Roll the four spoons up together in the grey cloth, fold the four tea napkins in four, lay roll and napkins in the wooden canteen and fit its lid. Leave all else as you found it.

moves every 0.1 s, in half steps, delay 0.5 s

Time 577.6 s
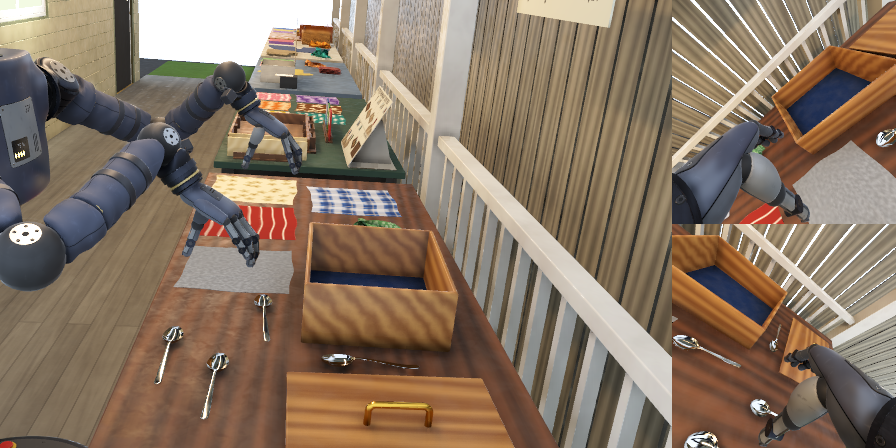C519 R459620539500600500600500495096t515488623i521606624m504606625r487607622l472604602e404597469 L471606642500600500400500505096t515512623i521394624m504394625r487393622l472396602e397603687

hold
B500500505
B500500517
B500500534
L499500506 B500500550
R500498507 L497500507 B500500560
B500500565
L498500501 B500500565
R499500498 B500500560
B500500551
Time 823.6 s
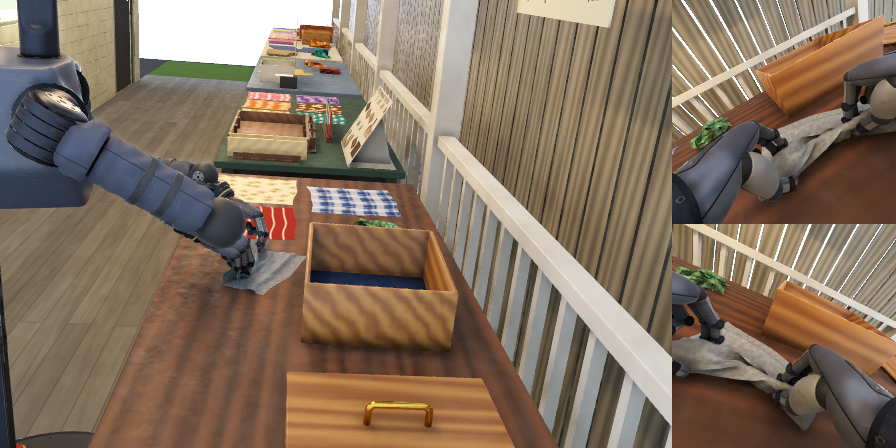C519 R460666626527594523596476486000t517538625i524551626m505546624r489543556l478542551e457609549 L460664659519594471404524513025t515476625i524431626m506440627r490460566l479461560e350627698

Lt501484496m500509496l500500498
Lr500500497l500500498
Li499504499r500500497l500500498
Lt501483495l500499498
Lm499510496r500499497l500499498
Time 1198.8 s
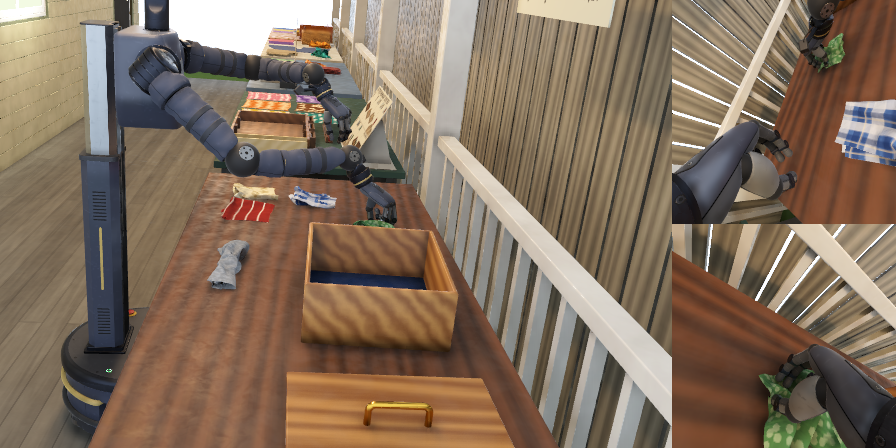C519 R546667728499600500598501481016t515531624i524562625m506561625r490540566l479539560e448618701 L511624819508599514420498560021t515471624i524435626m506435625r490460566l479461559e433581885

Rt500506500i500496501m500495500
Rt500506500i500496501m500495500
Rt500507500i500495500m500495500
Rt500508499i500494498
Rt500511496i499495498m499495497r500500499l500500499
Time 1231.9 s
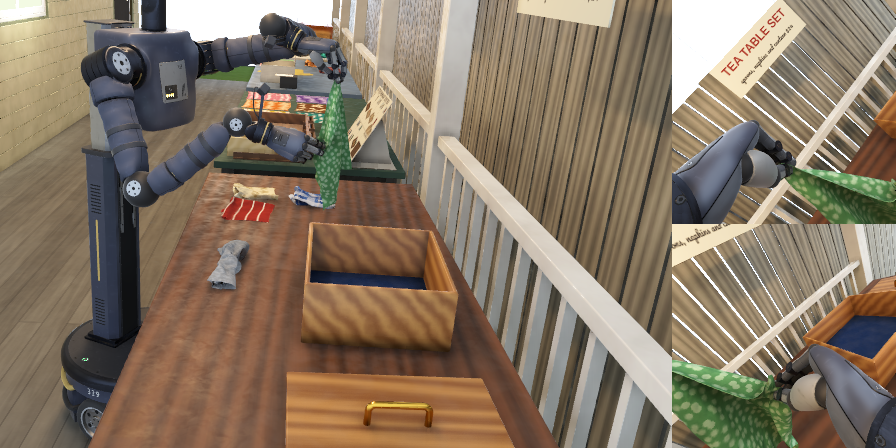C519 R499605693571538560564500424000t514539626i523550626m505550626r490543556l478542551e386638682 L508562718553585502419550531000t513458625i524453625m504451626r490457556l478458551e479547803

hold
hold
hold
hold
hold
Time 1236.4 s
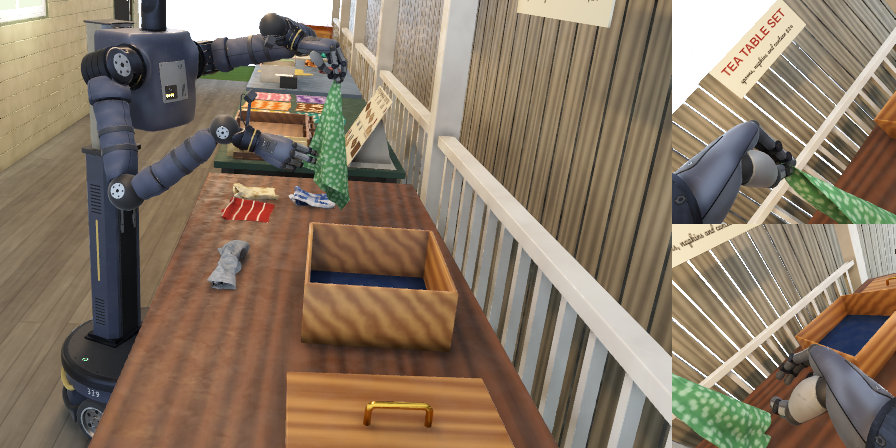C519 R491609687571536560564500424025t515527624i524567626m506567625r490540566l479539560e377640679 L508562718553585502419550531000t513458625i524453625m504451626r490457556l478458551e479547803

R486520500
R488516501502500499500
R493510500502500499500
R496504501502500499500
hold
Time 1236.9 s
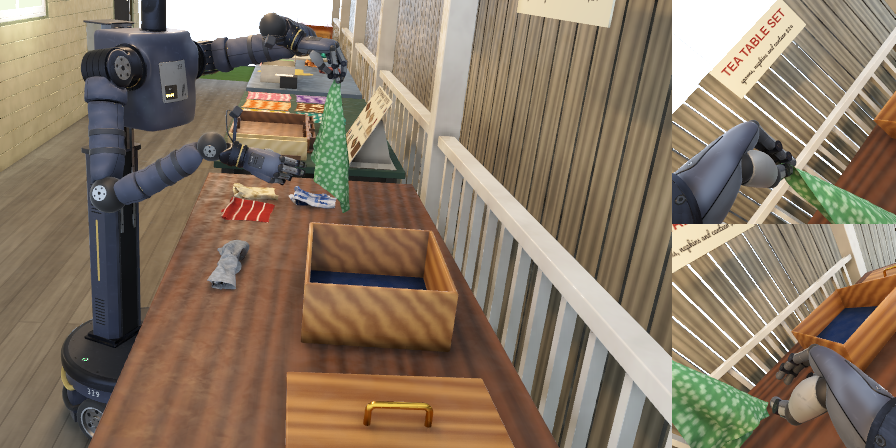C519 R485616686572531562565500424025t515527624i524567626m506567625r490540566l479539560e365643681 L508562718553585502419550531000t513458625i524453625m504451626r490457556l478458551e479547803

R500500500
hold
hold
hold
hold
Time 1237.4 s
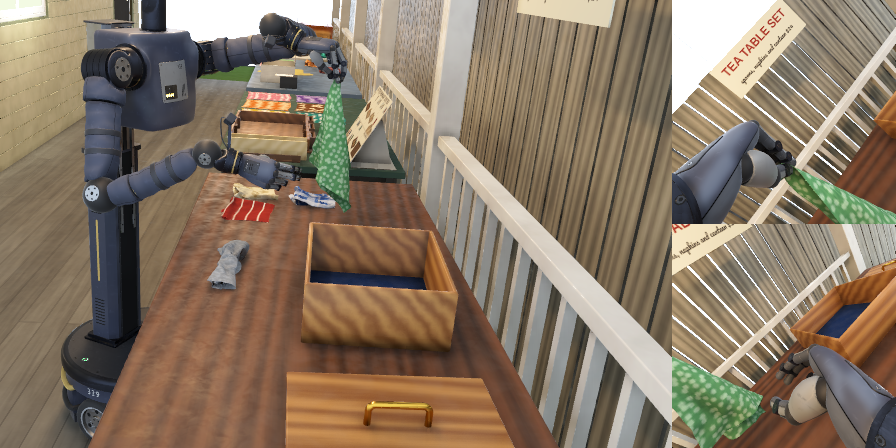C519 R482620686572528563566500425025t515527624i524567626m506567625r490540566l479539560e360644682 L508562718553585502419550531000t513458625i524453625m504451626r490457556l478458551e479547803

hold
hold
hold
hold
hold
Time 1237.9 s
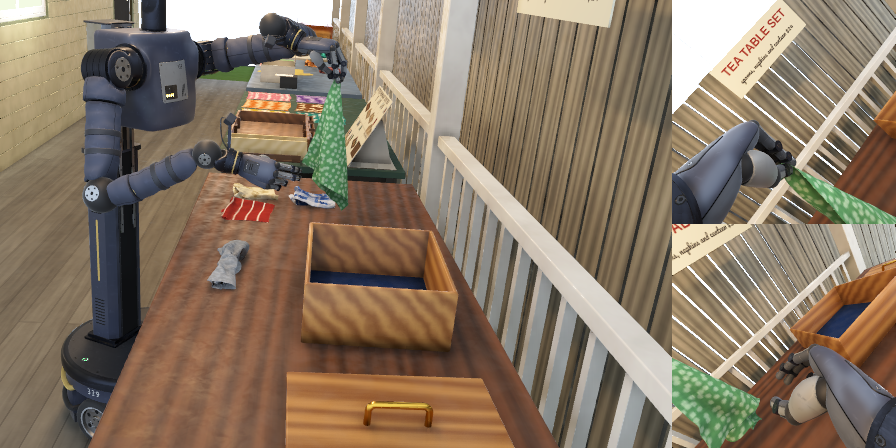C519 R482620686572528563566501425025t515527624i524567626m506567625r490540566l479539560e360644682 L508562718553585502419550531000t513458625i524453625m504451626r490457556l478458551e479547803

hold
hold
hold
hold
hold
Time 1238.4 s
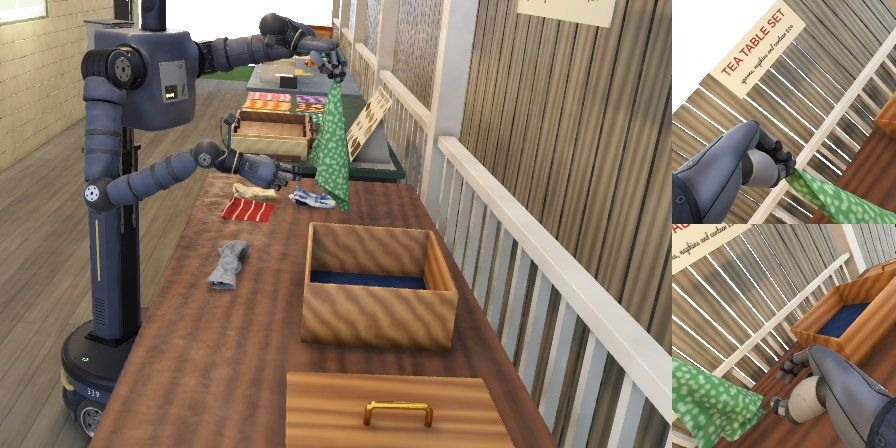C519 R482620686572528563566501425025t515527624i524567626m506567625r490540566l479539560e360644682 L508562718553585502419550531000t513458625i524453625m504451626r490457556l478458551e479547803

hold
hold
hold
hold
hold
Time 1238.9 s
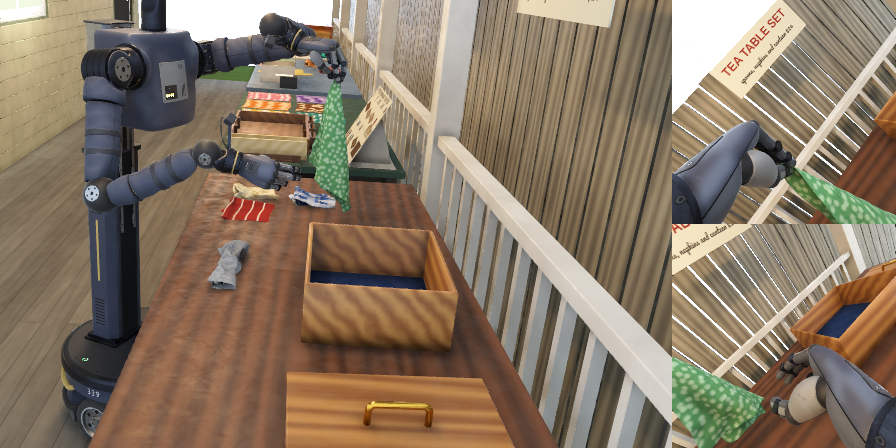C519 R482620686572528563566501425025t515527624i524567626m506567625r490540566l479539560e360644682 L508562718553585502419550531000t513458625i524453625m504451626r490457556l478458551e479547803

hold
hold
hold
hold
hold
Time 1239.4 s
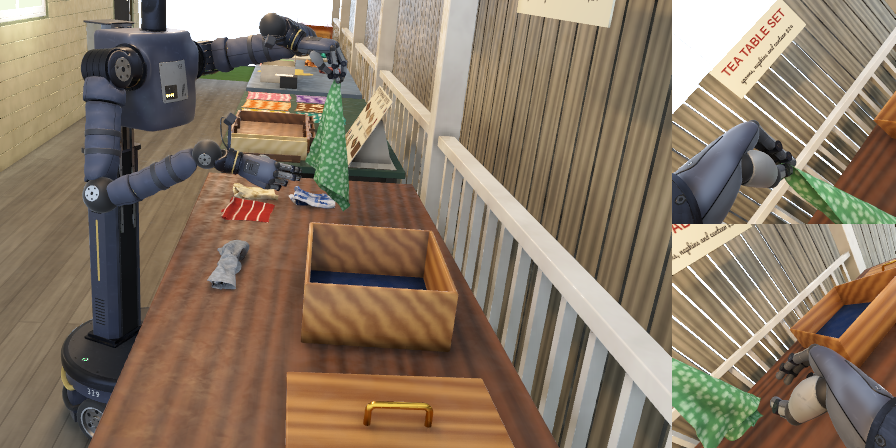C519 R482620686572528563566501425025t515527624i524567626m506567625r490540566l479539560e360644682 L508562718553585502419550531000t513458625i524453625m504451626r490457556l478458551e479547803

hold
hold
hold
hold
hold
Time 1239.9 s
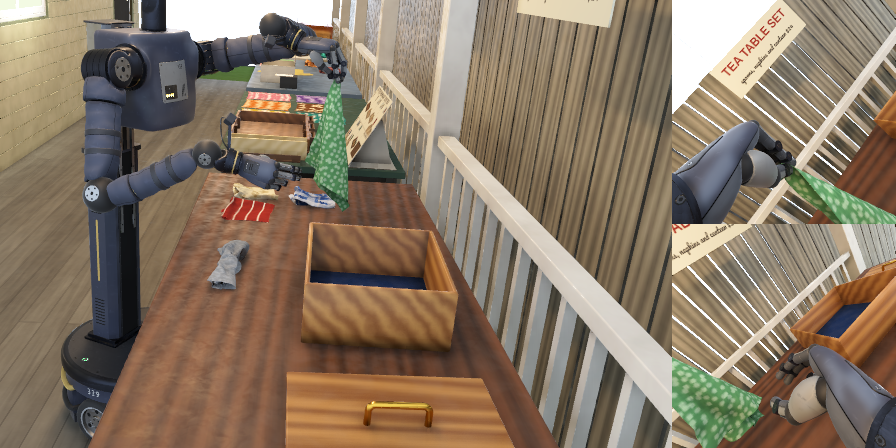C519 R482620686572528563566501425025t515527624i524567626m506567625r490540566l479539560e360644682 L508562718553585502419550531000t513458625i524453625m504451626r490457556l478458551e479547803

hold
hold
hold
hold
hold
